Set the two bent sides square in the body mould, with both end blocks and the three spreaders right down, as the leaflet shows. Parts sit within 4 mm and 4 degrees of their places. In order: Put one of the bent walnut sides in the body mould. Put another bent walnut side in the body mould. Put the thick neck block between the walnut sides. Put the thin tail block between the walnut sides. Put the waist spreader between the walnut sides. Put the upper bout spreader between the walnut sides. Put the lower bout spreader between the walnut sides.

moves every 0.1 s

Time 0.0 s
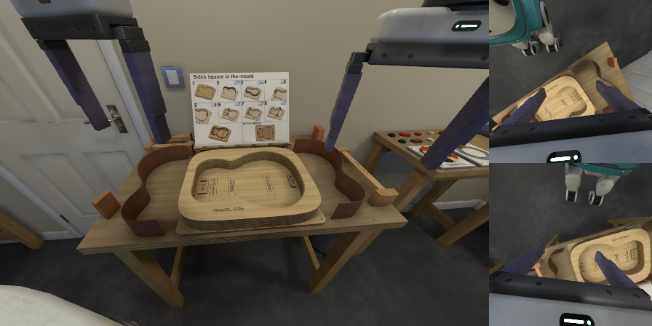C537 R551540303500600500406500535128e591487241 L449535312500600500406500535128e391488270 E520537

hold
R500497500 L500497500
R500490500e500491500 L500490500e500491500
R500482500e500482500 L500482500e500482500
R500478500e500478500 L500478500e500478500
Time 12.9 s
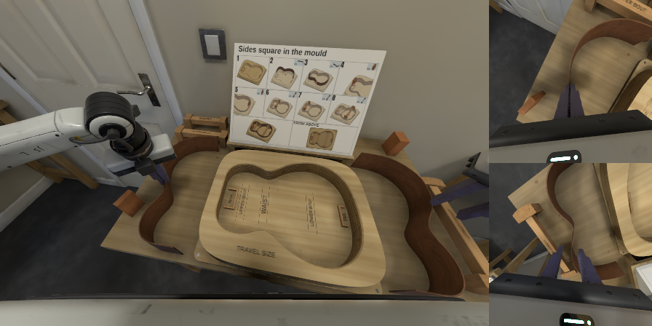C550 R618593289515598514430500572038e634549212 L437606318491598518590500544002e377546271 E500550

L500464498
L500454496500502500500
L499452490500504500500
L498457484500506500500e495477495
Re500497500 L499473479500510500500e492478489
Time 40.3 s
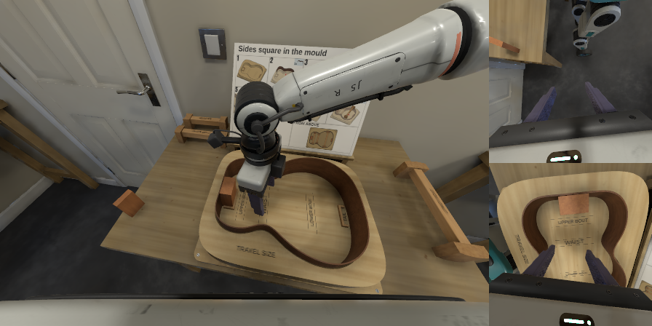C550 R512601300514599500539494592078e572507294 L380593248518598501509500400074e379533173 E500550

R549493491499514502500e552492481
R550493498499514502500e552495477
R549493504500514502500e551500474
R548493511500515502500e547504473
R547494516500515501500e541506473
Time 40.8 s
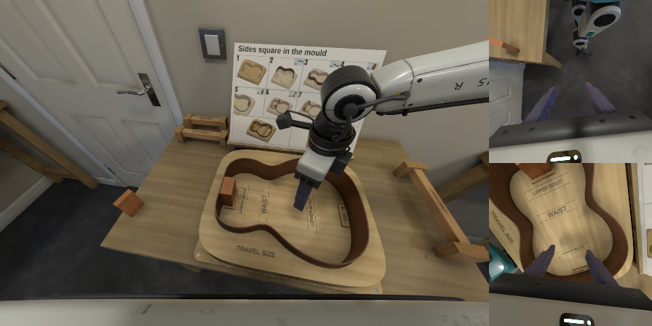C550 R541597301507600497565498576078e601506280 L380593248518598502509500400074e379533173 E500550

R546494521501514501500e535507474
R545493523501514501470e530508475
R543493526501514501500e523508479
R542494528501513501500e518508483
R542494529502513501500
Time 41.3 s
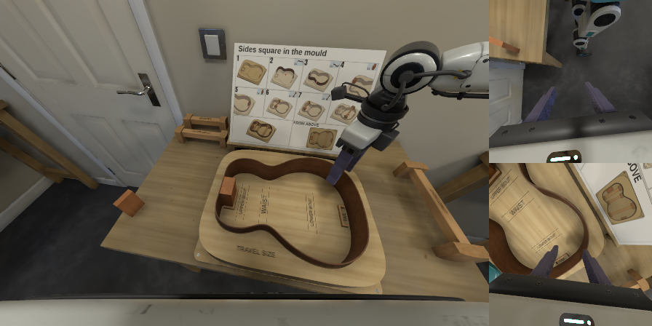C550 R566594315503600497583499556051e617511267 L380593248517598502509500400074e379533173 E500550

R542493529502514501500
R541494528502513501500
R538494527502512501500e507511495
R530495521502510500500e505511498
R521497514501507500500e502505499
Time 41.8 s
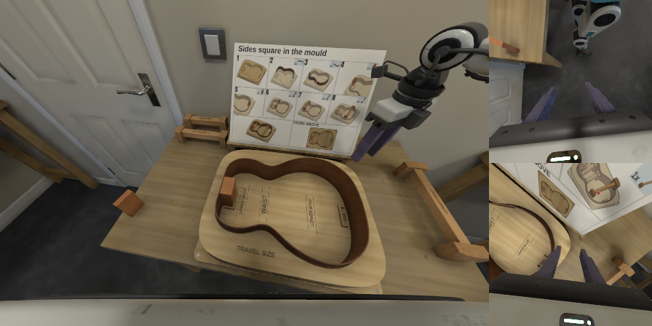C550 R586591328500600499593501536048e621516263 L380593248517598501509500400074e379533173 E500550

R510499508
hold
hold
hold
B500500499
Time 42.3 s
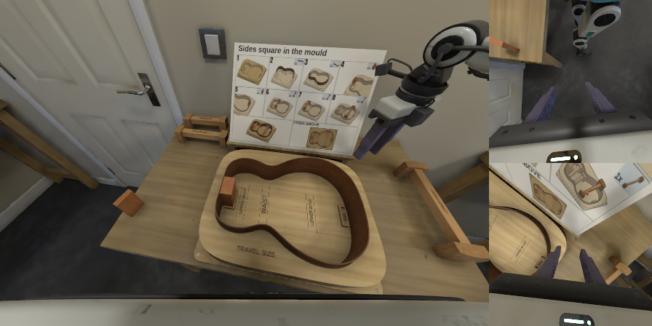C550 R587590330500600500594500535048e621516263 L380593248517598501509500400074e379533173 E500550

B500500492
B500500480
R501500499 B500500465
L501500501 B500500452
B500500442
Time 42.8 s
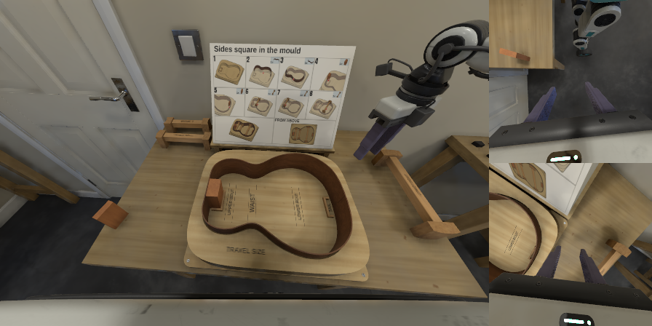C550 R587590329500600500594500535048e620516266 L380593248517598502509500400074e380533170 E500550

R501500500 B500500435
R501500500500501500500 B500500431
B500500429
L500500501 B500500431
B500500436
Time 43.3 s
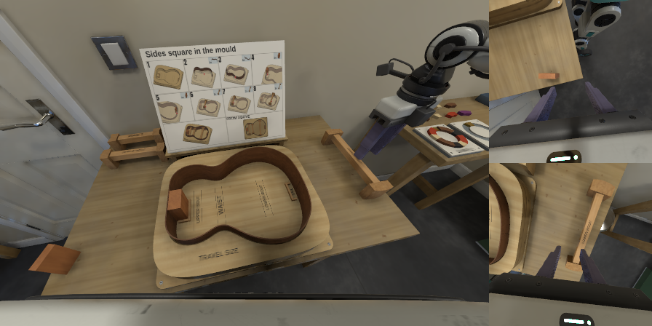C550 R588590329500600500594500534048e620516266 L380593249517598501509500400074e380532171 E500550

B500500444
L500500499 B500500455
B500500467
R499500500 L499500499 B500500481
hold
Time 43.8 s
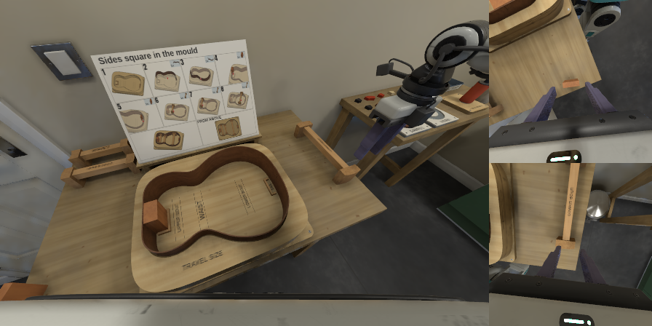C550 R587590330500600500594500534048e622516263 L380593248517598501509500400074e379532173 E500550

R498500501500499500500 L499500499
hold
R500500500
hold
hold
R495501509 L500513500
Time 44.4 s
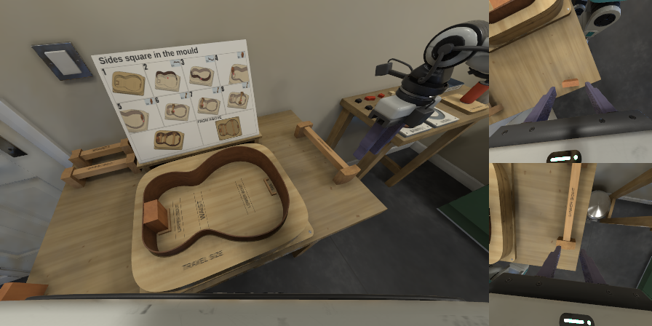C550 R587590330500600500594500535048e622516263 L380594248517598502509500400074e379533173 E500550

R490502519 L499525500
R484503531 L499527500
R480504539 L500524500
R478505542 L500520500
R479505540 L500515500500500500460e499505501
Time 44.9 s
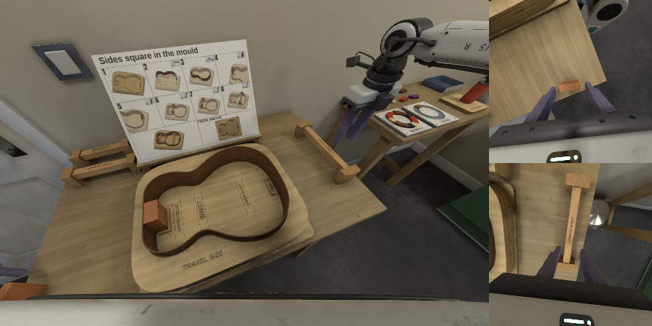C550 R578592347500600499594501535048e608516279 L380606248518598501509500400074e379533173 E500550

R484503531 L500508500500500500460
R489502521 L500502500500500500460
R496501511
L500500500500500500460
R500500500 L500500500500500500460
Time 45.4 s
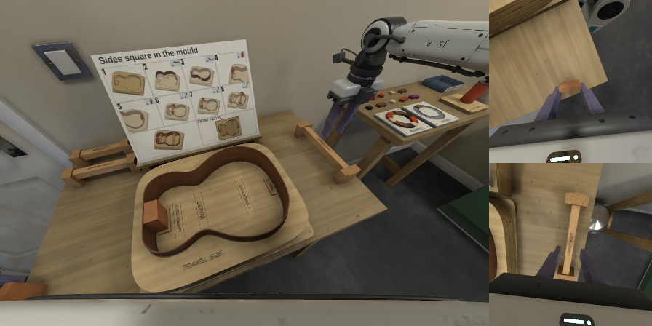C550 R573593357500600500594500535048e599518287 L380608248518598501509500400049e379534173 E500550

L500500500500500500490
L500500500500500500490
L500500500500500500490
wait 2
L500488500
L502474502
L510463507
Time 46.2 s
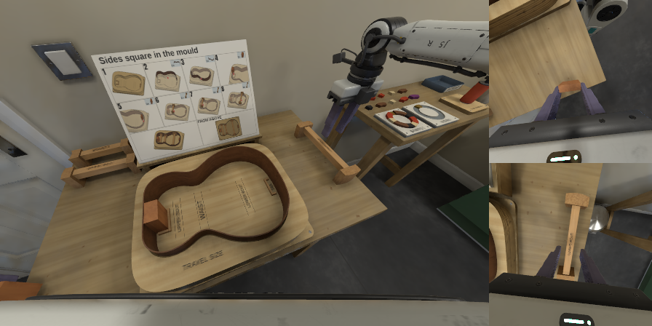C550 R573593357500600500594500535048e599518287 L380602248517598501509500400049e379533173 E500550

L518456514500499500500e490497513
L526460522500498500500e483499522
L535469529500498499500e477498532
L541479533500498499500e474497542
L544486536500498499500e473498553
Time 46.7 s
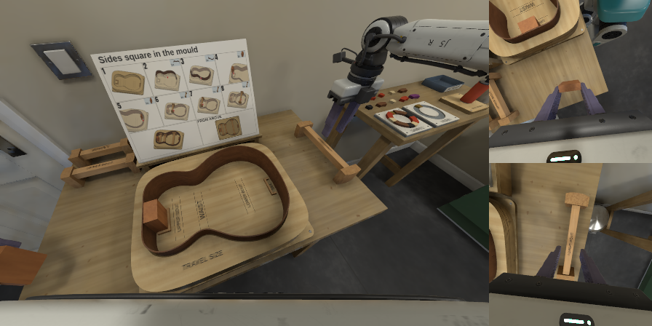C550 R573593357500600500594500535048e599518287 L395583261516599502512500401049e369531188 E500550

L545492537501497499500e476501560
L546496537501497499500e480505566
L547499537501497499500
L547500536501497499500
L548500535501497499500
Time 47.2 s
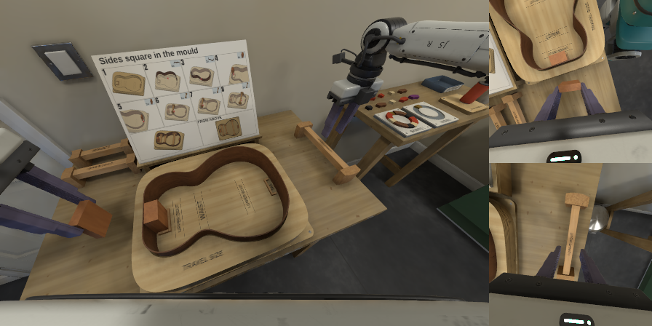C550 R573593357500600500594500535048e599518287 L421581281516599503518500402049e360534226 E500550

L549500533500497499500
L550500531500497499500
L551500529501497499500
L552499526501497499500e532502561
L552499524501497499500e535499554
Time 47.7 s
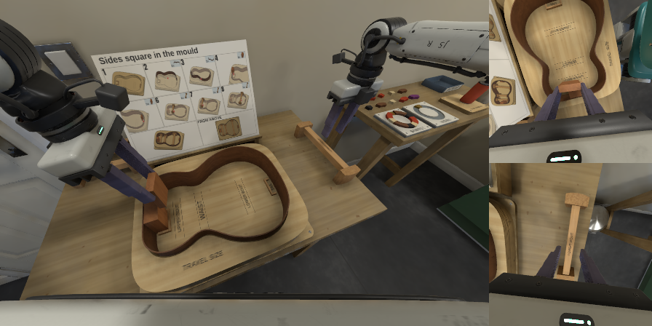C550 R573593357500600500594500535048e599518287 L449581297517599503523499403049e372539266 E500550

L553500523501497499500e541498550
L554500521501497499500
L555500519501497500500
L556500517501497500500
L556503515501497499500
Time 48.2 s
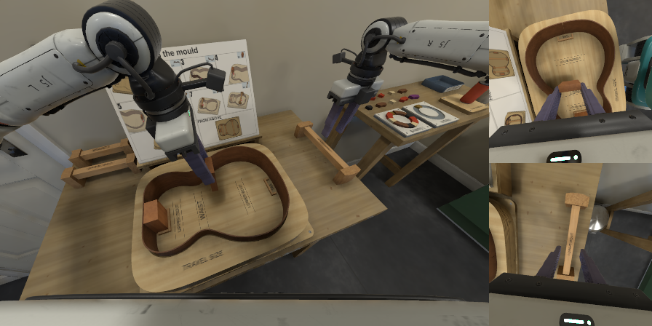C550 R573593357500600500594500535048e599518287 L479581308516599504529499404049e398538291 E500550

L556506515501497499500
L554511515501497499500
L552517515
L547525514501498499500
L540531513
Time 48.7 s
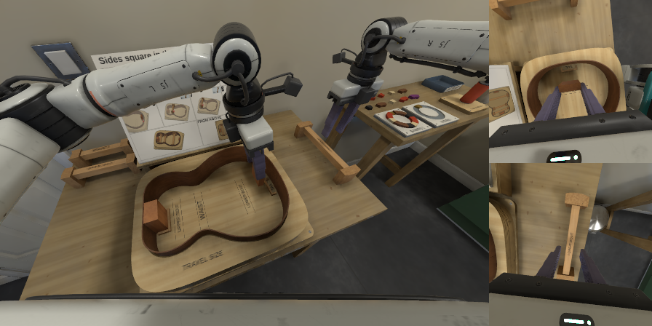C550 R573593357500600500594500535048e599518287 L506587314516599505533499405049e425539301 E500550

L527529510501499499500
L515524507
L506514504
hold
hold
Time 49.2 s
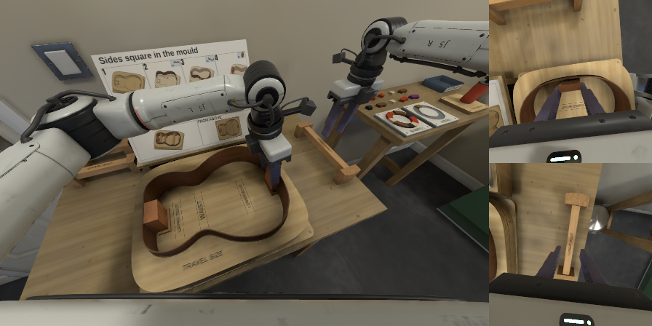C550 R573593357500600500594500535048e599518287 L517599318517598506534500406049e432544301 E500550

hold
hold
L503503502
L506507503501500500500
L505509502
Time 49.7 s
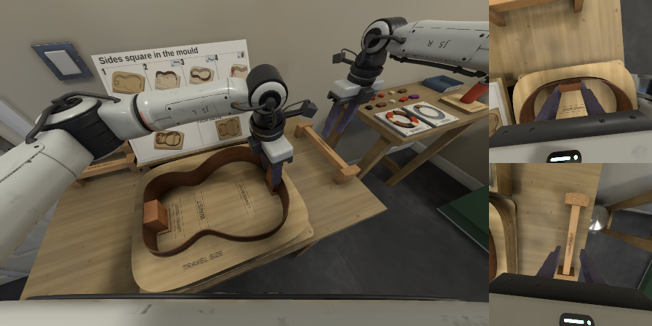C550 R573593357500600500594500535048e599518287 L518601319517598506534500406049e433544301 E500550

L502510501
L500510500
L500509500
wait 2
L500501500
hold
L500501500500500500517
hold
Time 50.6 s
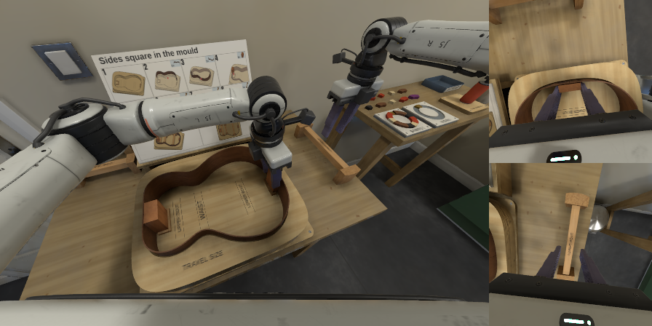C550 R573593357500600500594500535048e599518287 L519605319517598506534500406049e434547301 E500550

hold
hold
hold
hold
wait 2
L497489500
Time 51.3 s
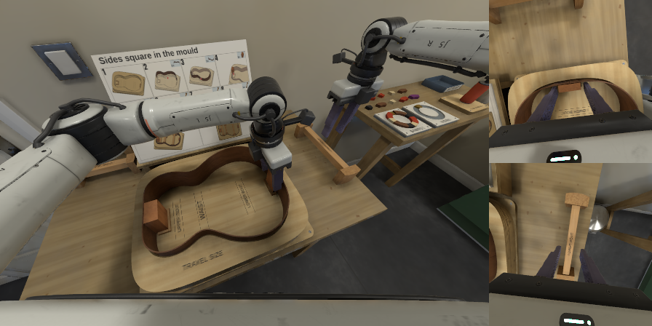C550 R573593357500600500594500535048e599518287 L519605319517598506534500406066e434547301 E500550

L491478500
L475474499
L459476496500500501500
L447483496501500501500
L441492496501499501486
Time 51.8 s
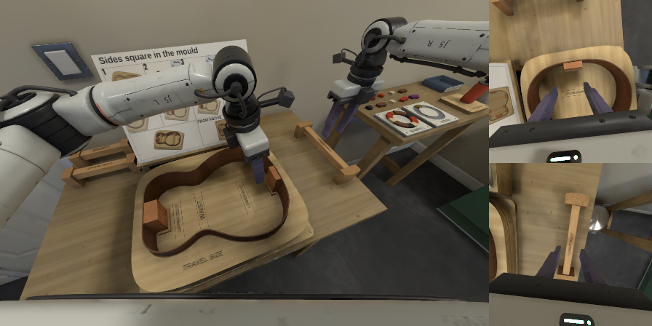C550 R573593357500600500594500535048e599518287 L502594318516598508534502406066e418541299 E500550

L439497496
L438500495500500501500
L438501495501500501500
L439501495
L439500495500500501500
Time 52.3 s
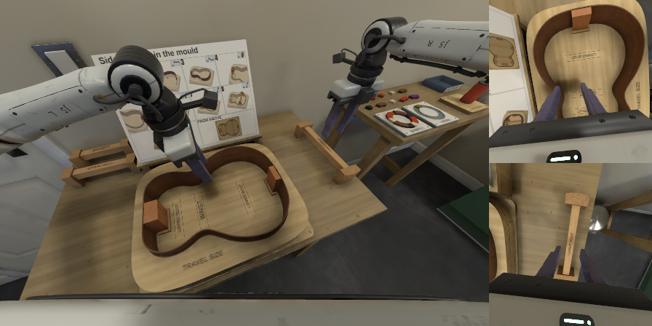C550 R573593357500600500594500535048e599518287 L468593315516598510535504406052e388542284 E500550

L438501495500500502500
L438501496501499502500
L439500498
L440500501
L440500504501500501500
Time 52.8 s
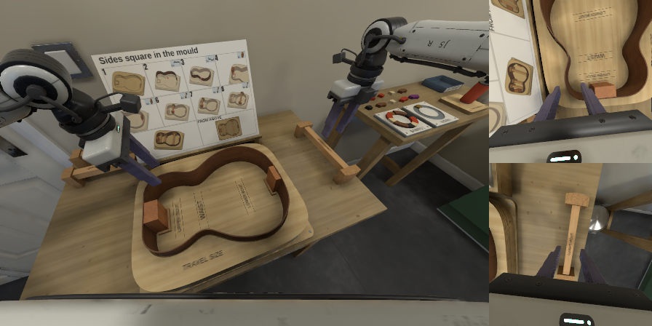C550 R573593357500600500594500535048e599518287 L434593314515598512536506407052e368541259 E500550

L439501508
L440500512501499501500
L442500517501499501500
L444500523501500502500
L448500530502500502500e501497506
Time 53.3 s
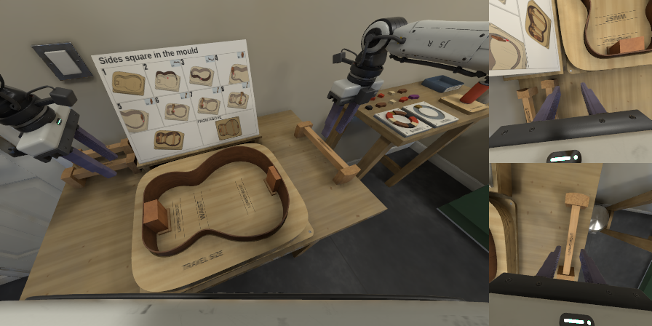C550 R573593357500600500594500535048e599518287 L401593322514598514536508407052e363539245 E500550

L451501536
L455501541502499501500
L458502544
L460505545502499502500
L463509542
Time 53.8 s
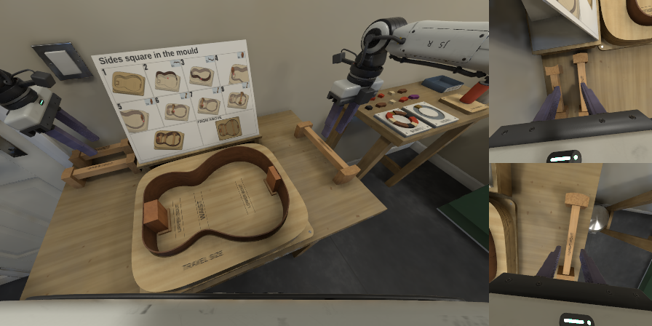C550 R573593357500600500594500535048e599518287 L376594344514598516537510408052e368540259 E500550

L474513531
L485516518501500502500
L494511509
L499504504
hold
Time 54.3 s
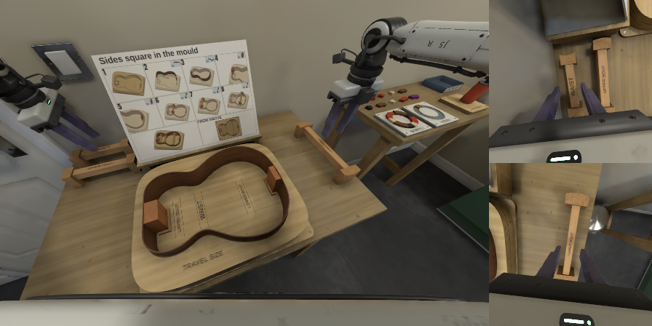C550 R573593357500600500594500535048e599518287 L368600353512598517537512408052e374542268 E500550

hold
L500512501
L500523502
L501525502
L501521501501500500500
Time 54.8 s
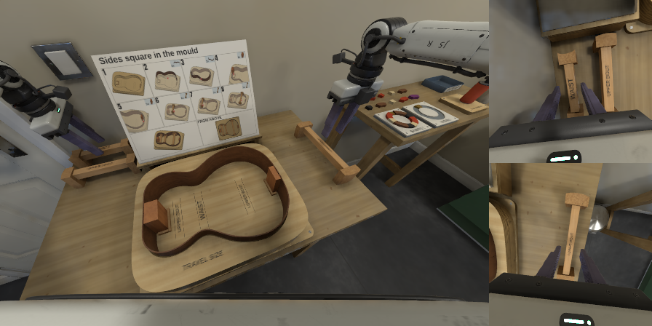C550 R573593357500600500594500535048e599518287 L368607354512598517537512408052e374544268 E500550

L500518500
L500514499
L500508500
L500502500
hold
L500500500500500500460
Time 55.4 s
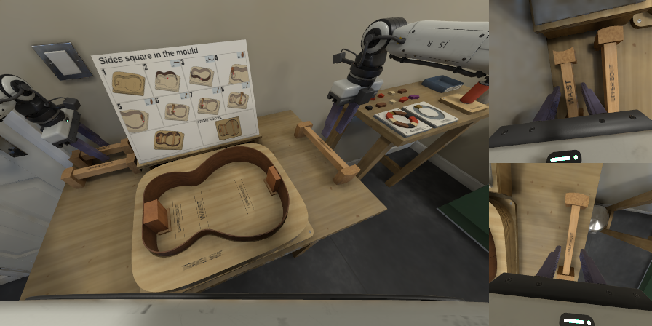C550 R573593357500600500594500535048e599518287 L368614354512598518537513408052e374547268 E500550

L500500500500500500460
L500500500500500500460
hold
hold
L500500500500500500471
hold
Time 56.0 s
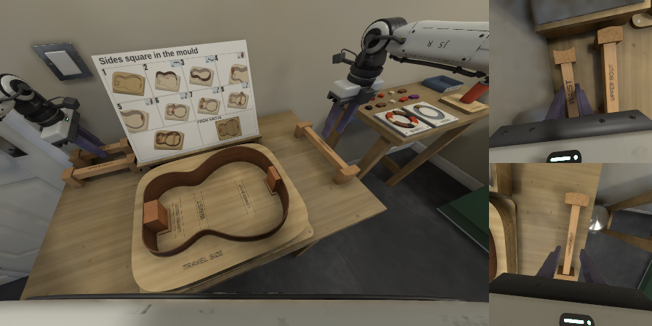C550 R573593357500600500594500535048e599518287 L368613354512598518537512408023e374547268 E500550

hold
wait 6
L500493500
L501482500
L502466496500498500500
L504455490500496500500
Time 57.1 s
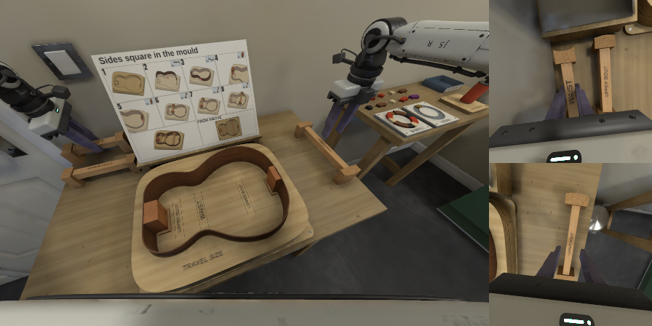C550 R573593357500600500594500535048e599518287 L369603352511598518539513409023e373544267 E500550

L509455481499493500500
L513461472499490499500
L516471464499487499500
L519482458498485498500
L521491456498483498500
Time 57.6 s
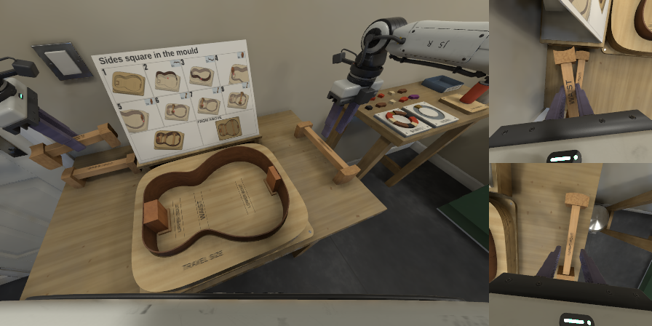C550 R573593357500600500594500535048e599518287 L377586334507598519559512420023e365539251 E500550

L523497456498483498500
L526499458498482498500
L530500461498482498500
L535501466498482497500
L539501471498481497500
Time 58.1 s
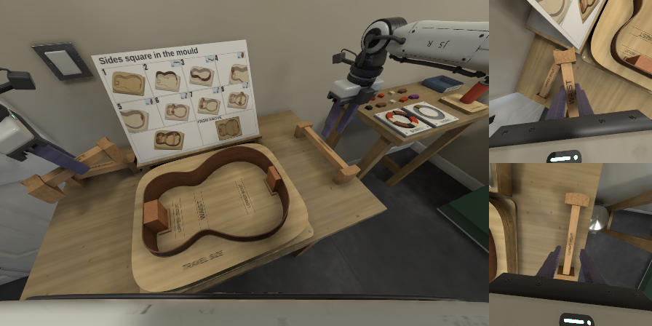C550 R573593357500600500594500535048e599518287 L393586313503598519583508445023e360536234 E500550

L542500476498481498500
L544500480499481498500
L547500485499481497500
L548500488499482497500e506501532
Re500500500 L549500492499483498500e510500540
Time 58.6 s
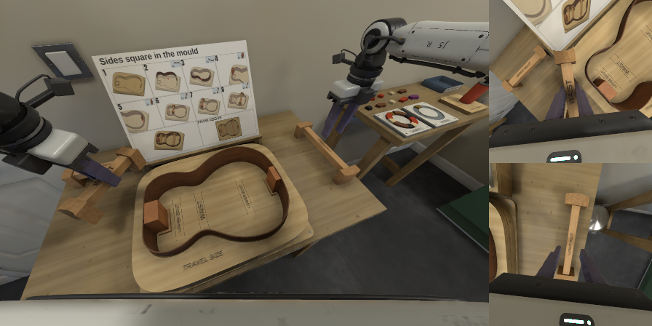C550 R573594357500600500594500535048e599518287 L418586304499598518597505478023e362537242 E500550

L550501494499483498500e515501547
L550500495499483498500e519502550
L550500496500483498500e526499552
L550500496500482498500e532498552
Re500499500 L550500496500482498500e536494548
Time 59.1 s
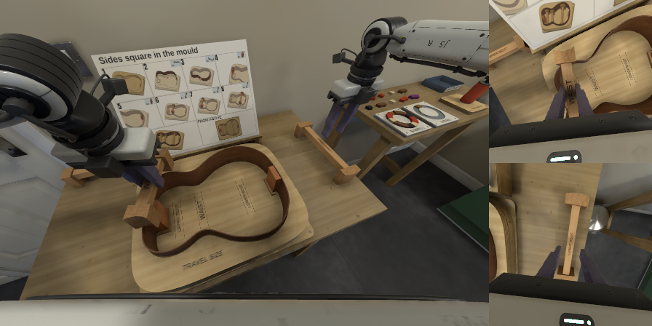C550 R573593357500600500594500535048e599518287 L446586301496598517599502512023e375537271 E500550

L549501497500483498500e538487543
L546503497500485498500e538485536
L535505497501488498500e530486524
L523506498501492498500e521492514
L511504499500496499500
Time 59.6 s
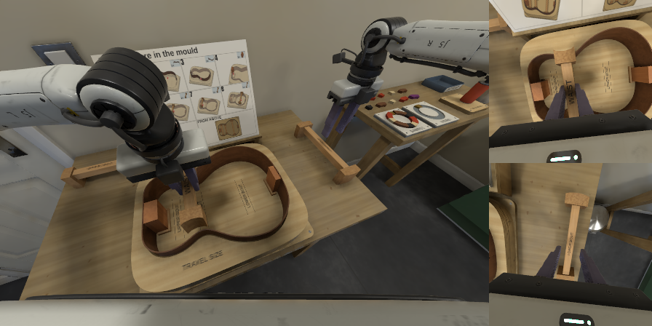C550 R573593357500600500594500535048e599518287 L465589300494598517594500534023e394530288 E500550

hold
L500500500500500499500
hold
hold
L499504500
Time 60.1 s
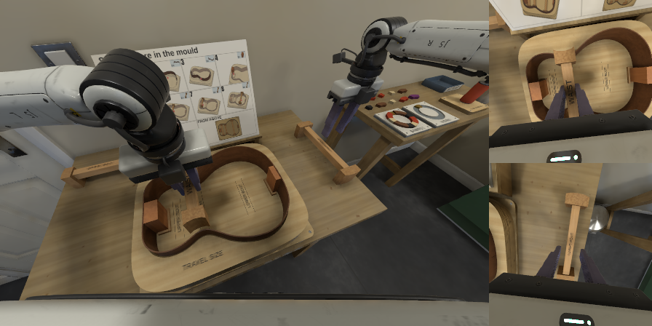C550 R573593357500600500594500535048e599518287 L465589300495598517594499534023e394530288 E500550

L499508500500500501500
L499510500
L500510500
L500514500
L500519500
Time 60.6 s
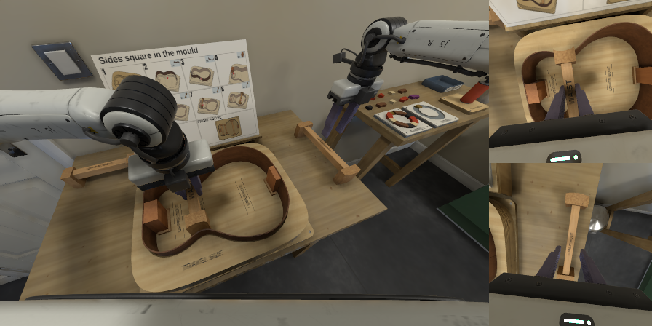C550 R573593357500600500594500535048e599518287 L465596300494598516594500534023e394534289 E500550

L500523500
L500524500
L500524500
L500522500
L500517500
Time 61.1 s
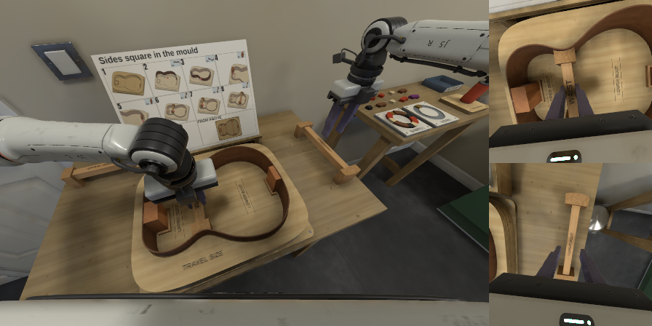C550 R573593357500600500594500535048e599518287 L465609300494598516594500534023e394541288 E500550

L500511500
L500505500
hold
hold
L500500500
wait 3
L500500500500500500523
hold
hold
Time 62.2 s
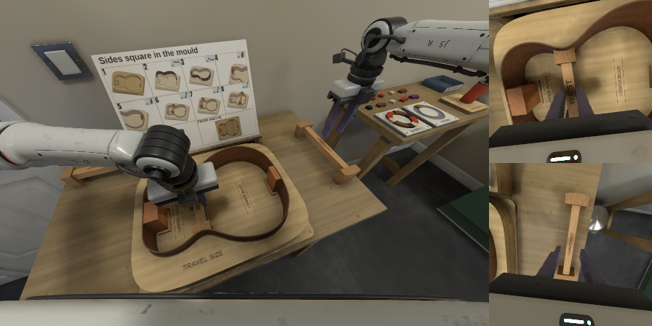C550 R573593357500600500594500535048e599518287 L465611300494598517594500534023e394543288 E500550

hold
hold
hold
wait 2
L500489500
L499477500
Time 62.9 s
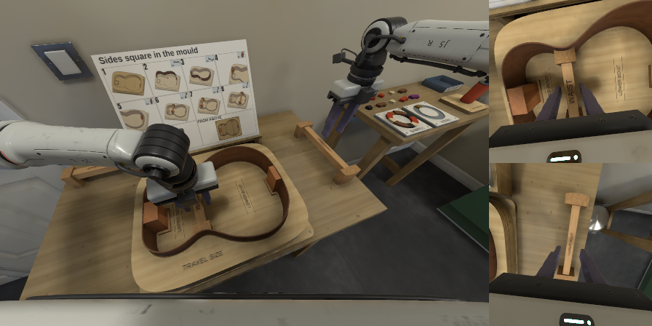C550 R573593357500600500594500535048e599518287 L465609300494598516594500534046e394542288 E500550

L496467501499502500500
L491462502499504500500
L479467506498509499500
L468477509496515499503
L460488512496519499500
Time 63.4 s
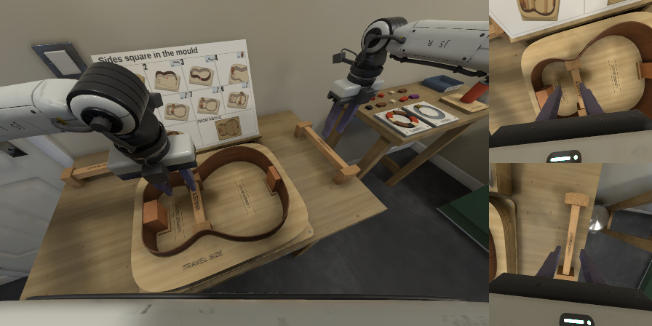C550 R573593357500600500594500535048e599518287 L456592302497599514598500520046e384534281 E500550

L457495512496520500500
L457499512495520501500
L457500513496520501500
L456501512496520501500
L456501511496520501500
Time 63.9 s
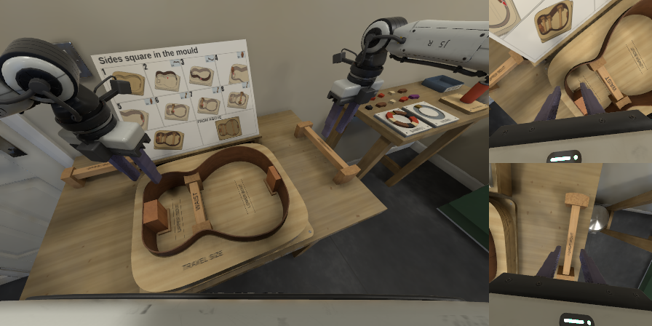C550 R573593357500600500594500535048e599518287 L432591309501600506598500482049e370536263 E500550

L456500512496521502500
Re500500500 L456500512496521502500e494497487
L456500512496520503500
L455500512496520503500
L455500512497521503500
